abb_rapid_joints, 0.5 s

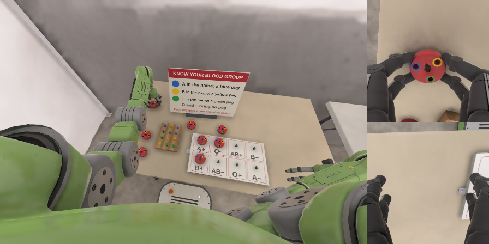R joints 60 -28 81 54 128 138 -22, 271 -527 109, 0 0 -100, 1 100 0, 126, tips 18 -74 147, 18 74 147, -18 74 147, -18 -74 147. L joints 11 32 29 27 146 107 -118, 626 305 29, 0 0 -100, 29 -96 0, 39, tips 19 27 145, 18 -28 145, -18 -28 145, -18 28 145. Torso joints 735. Base. Camera 98 11 766, 49 8 -87, 16 -99 0
T_ROB_R: MoveAbsJ [60.1,-27.7,81.5,54.0,127.6,138.0,-22.3], vmax, fine, tool0;
T_ROB_R: g_MoveTo 126.1;
T_ROB_R: Set_thumb [18.4,-73.8,146.7];
T_ROB_R: Set_index [18.4,73.7,146.7];
T_ROB_R: Set_middle [-18.4,73.7,146.7];
T_ROB_R: Set_ring [-18.4,-73.7,146.7];
T_ROB_L: MoveAbsJ [11.0,31.5,29.3,27.1,146.0,106.6,-118.1], vmax, fine, tool0;
T_ROB_L: g_MoveTo 39.1;
T_ROB_L: Set_thumb [18.8,27.2,145.1];
T_ROB_L: Set_index [18.4,-27.9,145.3];
T_ROB_L: Set_middle [-18.4,-27.5,145.3];
T_ROB_L: Set_ring [-18.4,27.7,145.2];
Set_torso [734.9];
Set_base [0.0,0.0,0.0];

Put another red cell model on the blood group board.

T_ROB_L: MoveAbsJ [7.1,8.5,55.4,38.3,134.7,127.8,-122.1], vmax, fine, tool0;
T_ROB_L: g_MoveTo 24.2;
T_ROB_L: Set_thumb [18.3,-2.0,132.9];
T_ROB_L: Set_index [18.4,14.5,124.8];
T_ROB_L: Set_middle [-18.4,14.5,124.8];
T_ROB_L: Set_ring [-18.4,-14.7,124.8];
